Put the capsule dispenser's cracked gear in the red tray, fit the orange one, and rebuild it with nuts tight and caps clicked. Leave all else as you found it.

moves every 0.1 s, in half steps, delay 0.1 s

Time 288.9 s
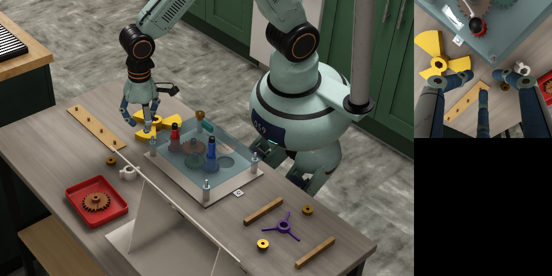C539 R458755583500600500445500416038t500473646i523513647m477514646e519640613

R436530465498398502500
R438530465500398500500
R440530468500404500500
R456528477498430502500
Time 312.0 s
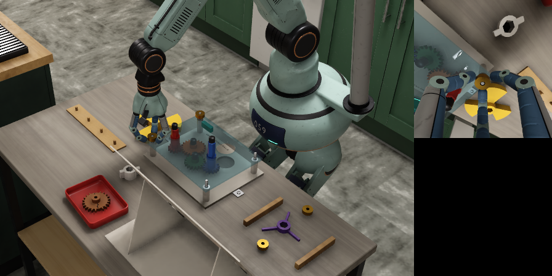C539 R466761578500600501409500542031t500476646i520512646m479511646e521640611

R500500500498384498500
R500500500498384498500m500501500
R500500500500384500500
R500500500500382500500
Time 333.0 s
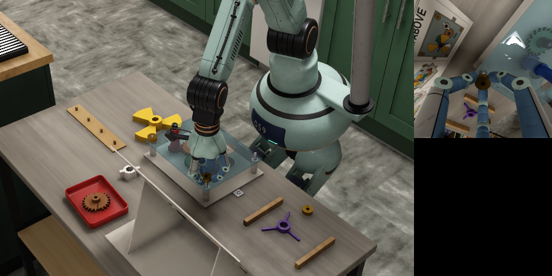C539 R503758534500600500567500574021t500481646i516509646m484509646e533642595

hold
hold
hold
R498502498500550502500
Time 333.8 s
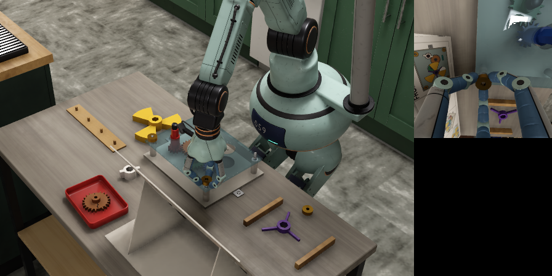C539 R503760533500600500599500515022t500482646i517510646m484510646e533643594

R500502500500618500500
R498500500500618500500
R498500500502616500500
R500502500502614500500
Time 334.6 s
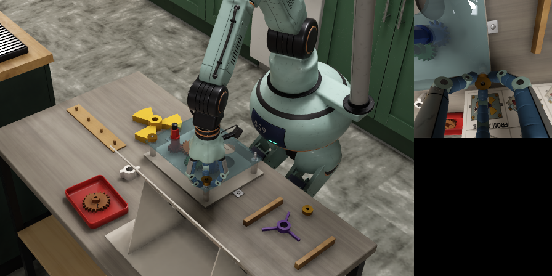C539 R503760533500600500494500400021t500481646i517509646m484509646e532643594

R500500500502616500500
R500500500500618500500
R500500500500618502500
R500500500500616502500
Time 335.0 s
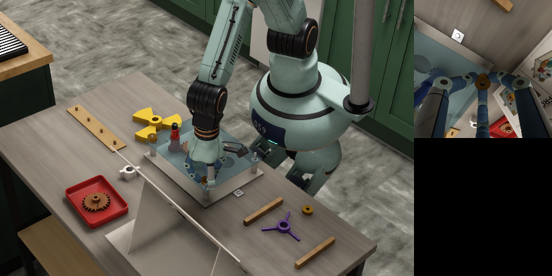C539 R503760534501600500419500441021t500481646i516509646m483509646e532643594

R500502498500616500500
R500500498500616500500
R500500500502614500500i488492494
R500502498502614500500
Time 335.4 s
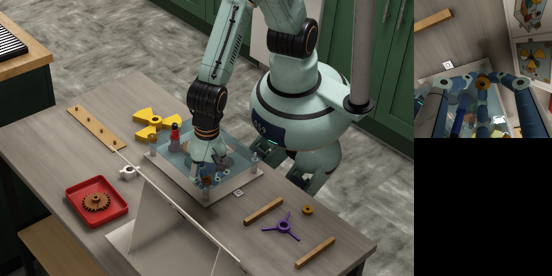C539 R503760534501600500403501526021t500481646i516509646m483509646e532643594

R500500498500616502500
R500500498500618502500
R500502498500614500500
R498502498502614500500
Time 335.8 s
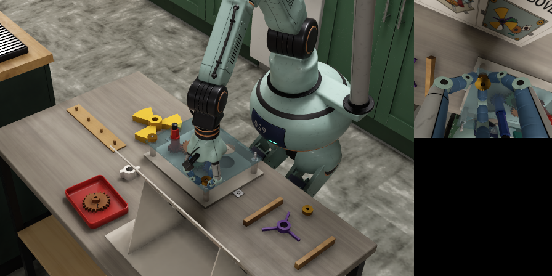C539 R503761534501600499458501591022t500482646i516510646m483509646e532643594

R498500498502608502500
R500500498500566502500i489490493
R500500498500524500500
hold
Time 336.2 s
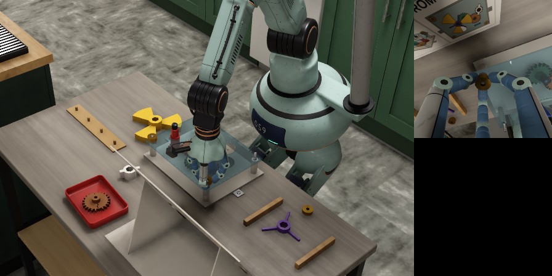C539 R503760534500600499519500598022t500482646i516509646m483509646e532643594

hold
Rt500508496i491493495m509493495
Rt500503499i497497499m503498499
Rt500499500i501500500m499500500
R498502500t500497500i503501500m497501500
R498502500t500495500i504502500m496502500
hold
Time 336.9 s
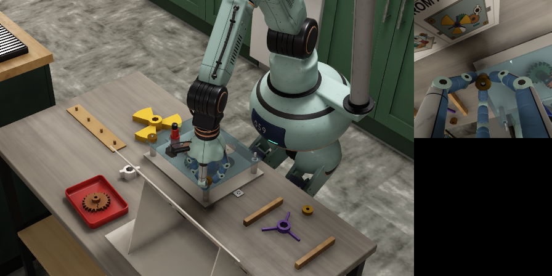C539 R503761533500600500520500598028t500479646i519511646m480511647e532643594

Ri501501500
Ri501501500
R500500500500492500500t500499500
R500500500500450500500
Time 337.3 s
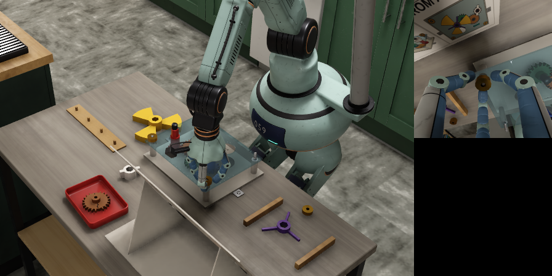C539 R503761533500600500519500598032t500476646i521512646m478512647e532643594

R500500500498406500500
R500500500498386500500
R500500500500384500500
R500500500500384498500
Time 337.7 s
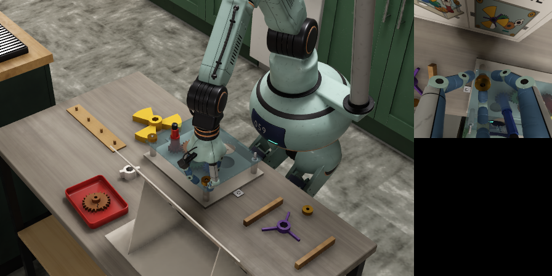C539 R503761533500600500452500587033t500476646i521512646m478512647e532643594

R500500500500384498500
R500500500498382500500
R500500500498384500500
R500498500500382498500
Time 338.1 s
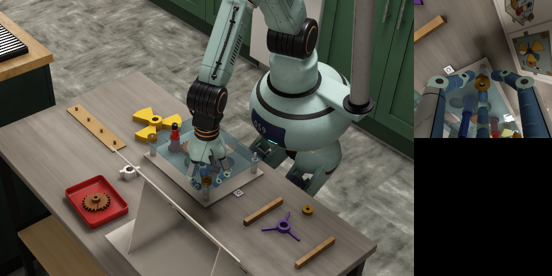C539 R503761533500600500402500517033t500476646i521512646m478512647e532643594

R500500500500384498500
R500500500498384500500
R500500500498384500500
R500500500500384498500
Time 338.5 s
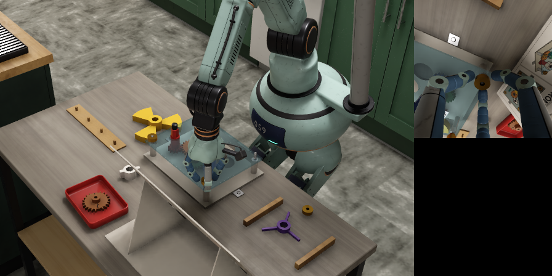C539 R503761533500600500425500434033t500476646i521512646m478512647e532643594

R500500500500384498500
R500500500498382500500
R500500500498382500500
R500500500500382500500
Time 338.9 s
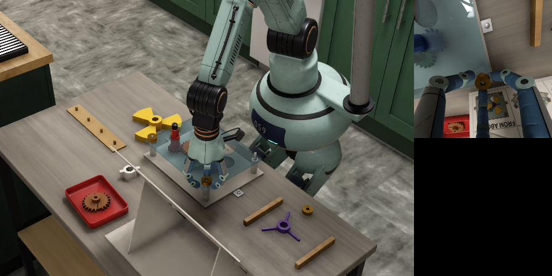C539 R503761533500600500504500400033t500476646i521512646m478512647e532643594

R500500500500382500500
R500500500500384500500
R500500500500384500500
R500500500498382500500
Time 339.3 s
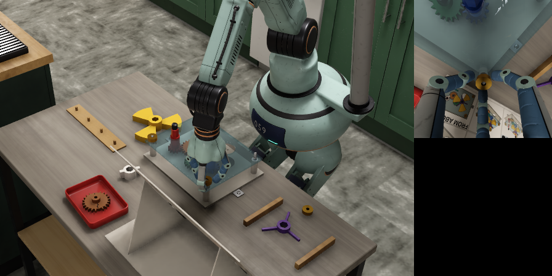C539 R503761534500600500580500440033t500476646i521512646m478512647e532643594

R500500500498382498500
R500498500500384498500
R500500500500384500500t500505500i495497500m506497500
R500500500498384500500t500501500i498499500m503498499
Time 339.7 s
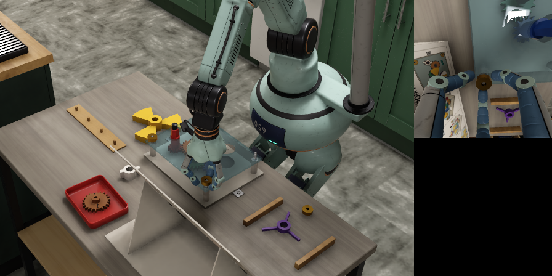C539 R503761533500600500593500536032t500476646i521512646m479512647e532643594

R502500500498392500500t500507497i491495496m510494495
R500500500500432500500t500504500i496497500m501500500
R500500500500486500500t500503501i501500501m499501501
R500500500500546500500t500501500i496497498m504499499
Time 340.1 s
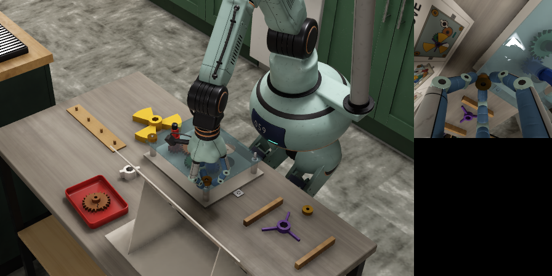C539 R503760533500600500564500577024t500481646i518511647m482510646e532643594

R500500500500594500500t500506496i487493493m514493493
R500500500502614500500t500510494i483491490m516490491
R500500498502616500500t500511494i482491490m515489491
R498500498500616502500t500512494i481491489m516488490
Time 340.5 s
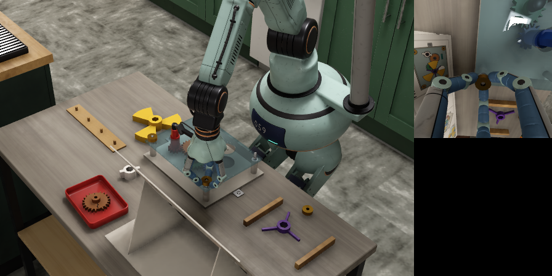C539 R503761534500600500598500518021t500482645i517509645m484511645e532643594

R498498500500616502500t500513494i480491489m516487490
R498498500502618500500
R498498498502616500500
R498498498500616502500
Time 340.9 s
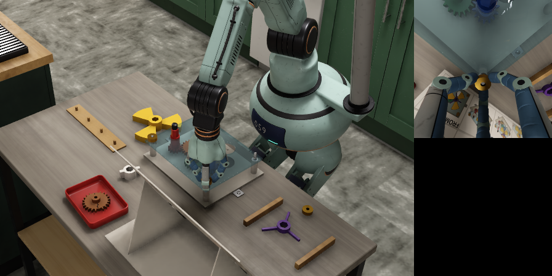C539 R503761534500600500569500427021t500482645i516509645m485510645e532643594

R498498500500618502500
R498498500500618500500
R498498500502616500500
R498498500502618500500
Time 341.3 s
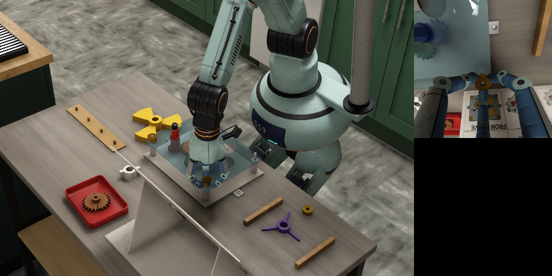C539 R503761533500600500498500400021t500481645i516509645m485510645e532643594

R498498500500618500500
R500498500500616502500
R500498500502618502500
R500498500500616500500
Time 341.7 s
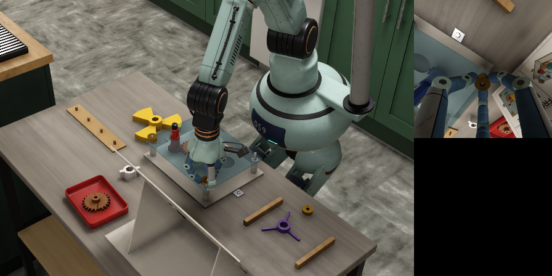C539 R503761533500600500414500448021t500481645i516509645m484509645e532643594

R500498500500618500500
R500498500500616500500
R500498500502616500500
R500498500502618502500
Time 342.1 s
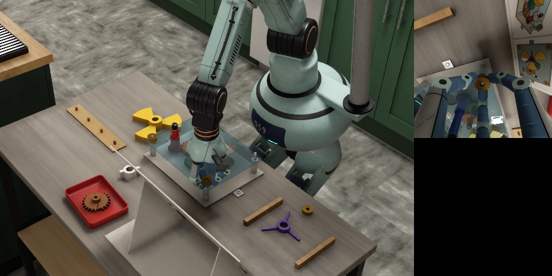C539 R503761533501600500403501523021t500481645i515509645m484509645e532643594

R500498500502618502500
R500498500500618502500t500514493i483490490m516488490
R500498498500618500500
R500498498500616500500
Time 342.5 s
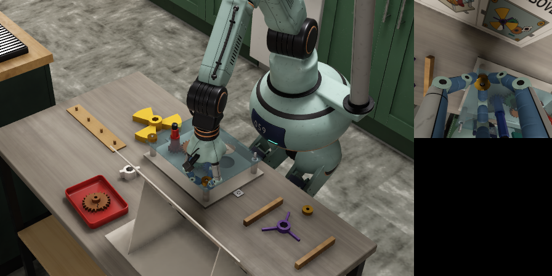C539 R503761534500600500458500591021t500481645i515509645m483509646e532643594

R500498498500608502500
R500498498500566502500
R500498498500522500500
hold
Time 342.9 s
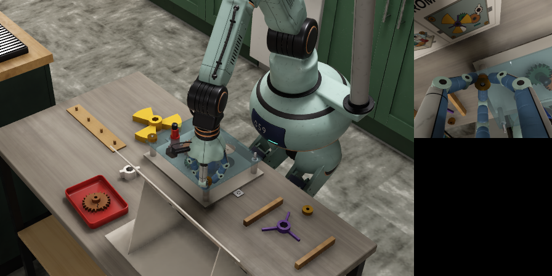C539 R503761534500600499519501598021t500482645i515510645m483509646e532643594

R500498498500500500500
hold
Rt500511495i487492493m513490493
Rt500504498i495497498m504497498
Rt500499500i501500500m499500500
Rt500497500i502501500m497501500
Rt500497500
hold
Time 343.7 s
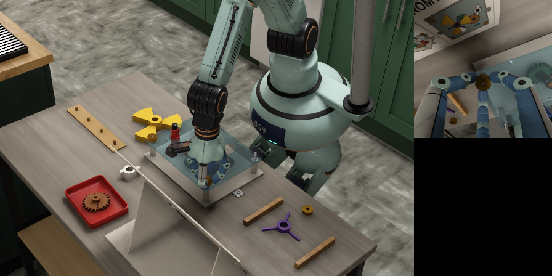C539 R503761533500600499520501598026t500480645i518511646m481511646e532643594

R500500500500492500500i500500499
R500502500500450500500
R500502500500406500500t500501500
R500500500500388500500
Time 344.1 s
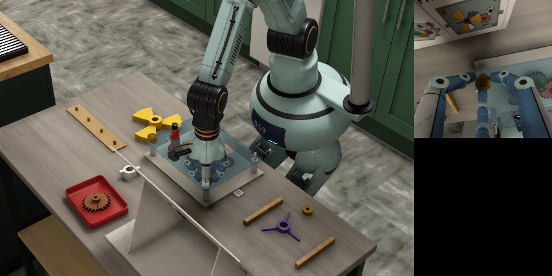C539 R503761533500600500493500600028t500478645i518511645m480511646e532643594

R500500500500384498500t500499501i502501501m499501500
R500500500498384498500
R500500500498384498500t500498501i503501501
R500498500498382500500t500498501
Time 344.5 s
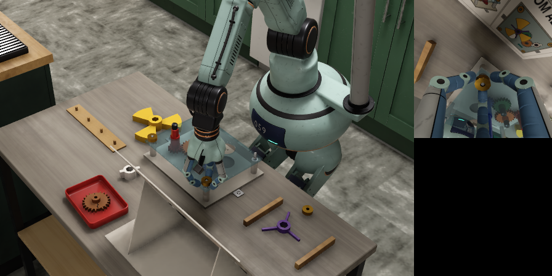C539 R503761533501600500413501549030t500477646i519512646m479511646e532643594

R500500500500382500500m499501500
R500500500500384500500
R500500500498384498500t500499500i501500501
R500500500498382498500
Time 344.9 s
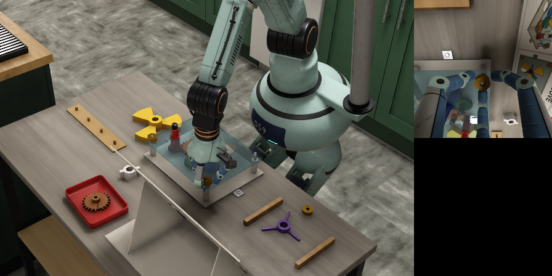C539 R503761533500600500404500473032t500476647i521512646m479512646e532643594

R500500500500382500500
R500500500500384500500
R500500500498386500500
R500500500498384500500
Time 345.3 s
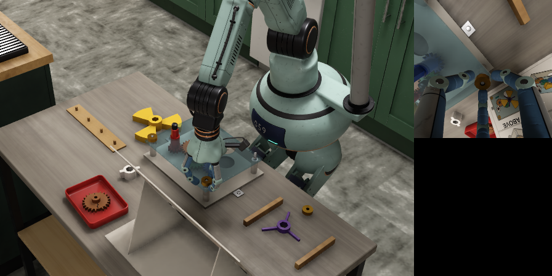C539 R503761533500600500460500408034t500475647i521512647m478512646e532643594

R500500500500382500500
R500500500500384500500
R500500500500384498500
R500500500500382498500
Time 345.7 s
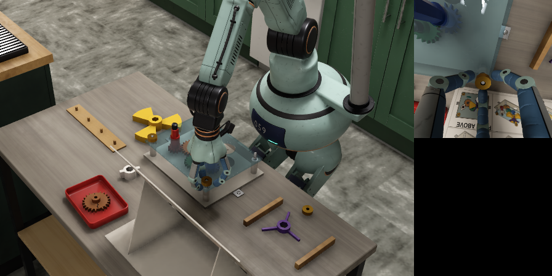C539 R503761533500600500546500411034t500475647i521512647m478512646e532643594

R500500500500384500500
R500500500498384500500
R500500500498382500500
R500500500498384500500
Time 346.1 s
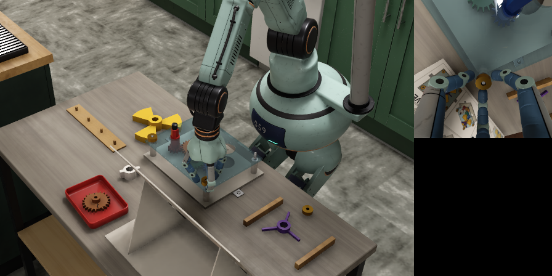C539 R503761533500600500598500480034t500475647i521512647m478512646e532643594

R500500500500384500500t500506500i495497500m504498501
R500500500500384500500t500510500m509495501
R500500500500390498500t500505500i495497499m509495500
R500500500500432500500t500505500i499499500m505497500
